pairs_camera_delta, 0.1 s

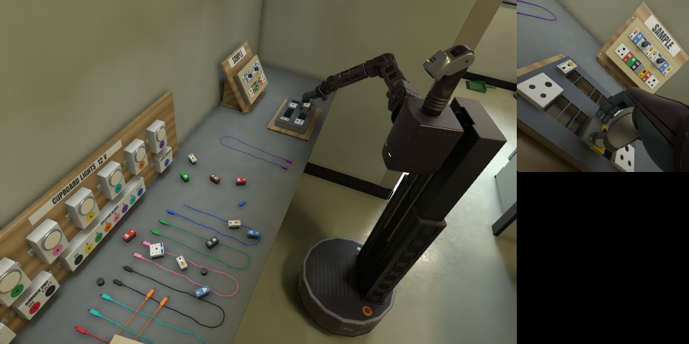R 251 -339 1746, -12 71 70, -92 -34 19, 23, tips 13 22 105, 20 59 106, 5 56 105, -8 34 53, -18 33 50. Base. Camera 1026, 10 -71 -70

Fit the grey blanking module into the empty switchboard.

position x=+1 y=+0 z=+0 rotation rx=-0.1 ry=+0.0 rz=-0.1 grip=-6 thumb thumb_x=+0 thumb_y=+5 thumb_z=+0 index index_x=+0 index_y=-5 index_z=-1 middle middle_x=+0 middle_y=+0 middle_z=+0 ring ring_x=+0 ring_y=+0 ring_z=+2 little little_x=+0 little_y=+0 little_z=+0 | base forward=+0 left=+0 turn_left=+0.0
